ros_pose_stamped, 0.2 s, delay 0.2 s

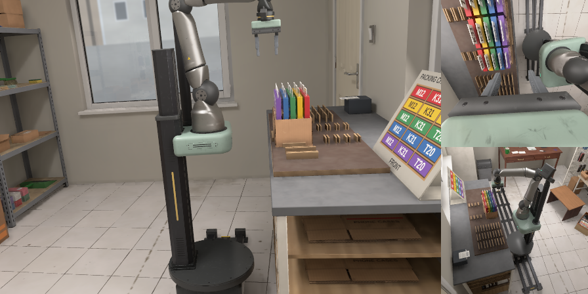R 304 -103 1205, 0 0 -100, -100 8 0, 60. Base. Camera 162 -1702 1251, -4 97 -25, 100 3 -7
pose: {position: {x: 0.3039, y: -0.1033, z: 1.2046}, orientation: {x: -0.677, y: 0.736, z: 0.000, w: 0.000}}
gripper: {position: 0.0598}
base: {forward: 0.0000, left: 0.0000, turn_left: 0.000}

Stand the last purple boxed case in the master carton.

pose: {position: {x: 0.3034, y: -0.1039, z: 1.2079}, orientation: {x: -0.677, y: 0.736, z: 0.000, w: 0.000}}
